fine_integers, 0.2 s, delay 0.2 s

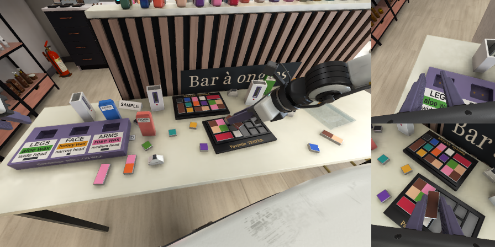R 408 -318 68, 53 20 -83, 35 -94 -1, 28. L 591 352 117, 60 12 -79, 20 -98 0, 35. Base. Camera 143 -28 430, 62 -24 -74, -35 -94 0
40808,-31808,6822,-28543,-5065,-8808,2799,59115,35206,11703,-28958,-2860,-9959,3502,0,0,0

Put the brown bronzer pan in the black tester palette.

41063,-39049,6732,-29836,-764,-9177,2366,59128,35243,11690,-28952,-2869,-9955,3502,-17,5,1
